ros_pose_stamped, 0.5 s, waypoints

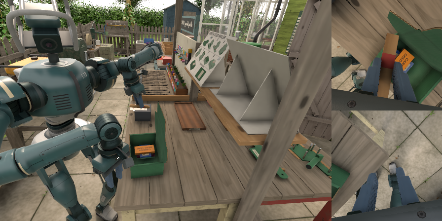R 475 -148 162, 0 0 -100, 1 -100 0, 30. L 326 194 255, 12 24 -96, 92 -38 2, 20. Base. Camera 798 -425 648, -41 78 -48, 87 49 5
right_pose: {position: {x: 0.4751, y: -0.1480, z: 0.1616}, orientation: {x: 1.000, y: 0.004, z: -0.001, w: 0.001}}
right_gripper: {position: 0.0300}
left_pose: {position: {x: 0.3255, y: 0.1936, z: 0.2553}, orientation: {x: -0.822, y: -0.553, z: -0.119, w: 0.067}}
left_gripper: {position: 0.0196}
base: {forward: 0.0000, left: 0.0000, turn_left: 0.000}

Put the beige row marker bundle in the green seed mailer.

right_pose: {position: {x: 0.4751, y: -0.1480, z: 0.1618}, orientation: {x: 1.000, y: 0.004, z: -0.001, w: 0.000}}
left_pose: {position: {x: 0.3889, y: 0.1045, z: 0.1641}, orientation: {x: -0.894, y: -0.408, z: -0.181, w: 0.035}}
left_gripper: {position: 0.0117}
base: {forward: -0.0001, left: 0.0000, turn_left: 0.000}
